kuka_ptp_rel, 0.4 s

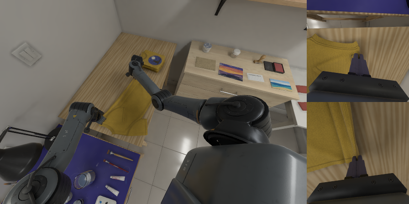R joints 43 3 24 53 43 -79 21, 646 -439 56, 24 2 -97, 97 8 24, 4. L joints 82 -5 -114 49 -61 -4 62, 614 -4 57, 24 2 -97, 97 7 24, 4. Torso joints 439. Base. Head -56 65. Camera 194 -50 771, 24 -35 -90, -83 -56 0

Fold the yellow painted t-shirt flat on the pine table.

R: PTP_REL {A1 4.65, A2 0.58, A3 4.20, A4 -11.20, A5 -5.95, A6 7.90, A7 3.88}
R: GRIP(3.7)
L: PTP_REL {A1 -3.91, A2 -5.65, A3 -3.08, A4 -14.36, A5 2.59, A6 4.95, A7 -5.89}
L: GRIP(0.9)
